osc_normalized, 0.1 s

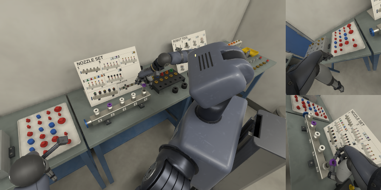R 446 -241 141, 0 0 -100, 94 33 0, 12, tips 17 28 106, 18 65 108, 6 45 64, -11 42 57, -22 41 52. L 471 389 168, 0 0 -100, -100 0 0, 96, tips 15 12 123, 21 -106 124, 4 -106 125, -13 -107 122, -28 -104 102. Base. Camera 56 359 761, 39 -60 -70, -83 -56 1

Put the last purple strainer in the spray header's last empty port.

[0.001, 0.002, -0.007, 0.000, 0.000, 0.000, 1.00, 0.000, 0.000, 0.000, 0.000, 0.000, 0.000, 0.000, 0.000, 0.000, 0.000, 0.000, 0.000, 0.000, 0.000, 0.000, 0.000, 0.000, 0.000, 0.000, 0.000, 0.000, -1.00, 0.000, 0.000, 0.000, 0.000, 0.000, 0.000, 0.000, 0.000, 0.000, 0.000, 0.000, 0.000, 0.000, 0.000, 0.000, 0.000, 0.000, 0.000]
